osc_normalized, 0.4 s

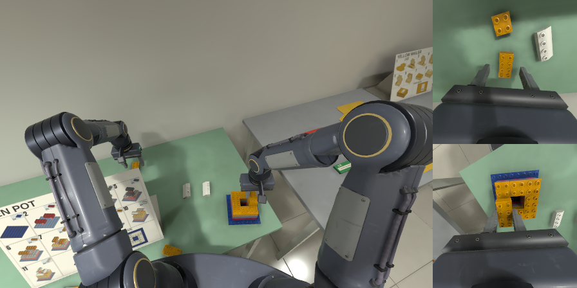R 399 -96 95, 0 0 -100, -14 99 0, 30. L 526 451 42, 0 0 -100, -28 96 0, 66. Base. Camera 52 9 759, 67 7 -74, 10 -99 0

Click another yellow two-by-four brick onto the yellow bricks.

[-0.001, -0.004, -0.059, 0.000, 0.000, 0.000, 1.00, 0.000, 0.000, 0.000, 0.000, 0.000, 0.000, -0.21, 0.000, 0.000, 0.000]
